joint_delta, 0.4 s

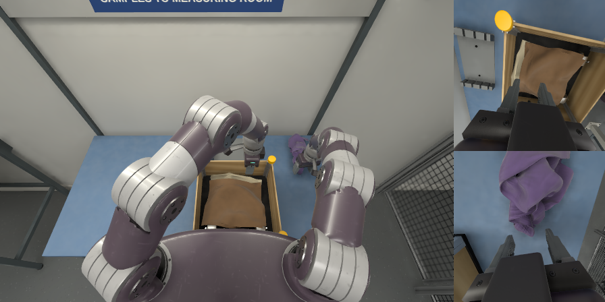R joints 21 80 21 44 1 35 -30, 514 -366 46, 0 1 -100, 14 -99 -1, 66. L joints -37 45 26 73 0 37 -53, 432 -88 227, -1 1 -100, -100 0 1, 39. Torso joints 891. Base. Head 0 56. Camera 15 -3 955, 56 0 -83, 0 -100 0

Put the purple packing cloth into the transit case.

R500562477456500503500500 B500500500
